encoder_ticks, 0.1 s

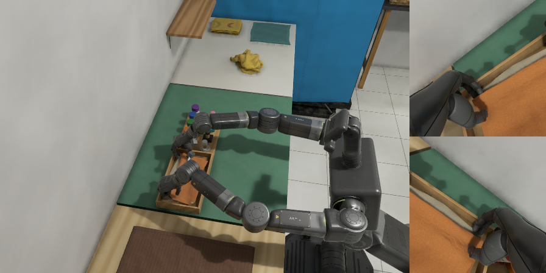R joints 105 9 -75 36 67 -67 27, 777 -111 47, -7 6 -100, 100 3 -7, 30, tips 15 24 124, 23 70 125, 6 70 125, -10 40 66, -21 39 59. L joints 103 9 -73 38 64 -69 29, 773 104 46, -7 -7 -99, -100 2 7, 31, tips 15 -24 124, 24 -70 125, 6 -69 125, -10 -40 66, -22 -39 60. Torso joints 135. Base. Camera 428 991 1327, 15 -69 -71, -98 -21 -1
3237,2150,1190,2457,2813,1280,2357,30,15,24,124,23,70,125,6,70,125,-10,40,66,-21,39,59,3224,2154,1219,2484,2780,1265,2379,31,15,-24,124,24,-70,125,6,-69,125,-10,-40,66,-22,-39,60,135,0,0,2048

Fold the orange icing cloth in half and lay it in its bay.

3252,2149,1196,2459,2812,1270,2359,30,15,25,124,23,70,125,6,70,125,-10,40,66,-21,39,59,3237,2158,1226,2494,2779,1256,2382,31,15,-24,124,24,-70,125,6,-69,125,-10,-41,66,-21,-39,60,135,0,0,2048
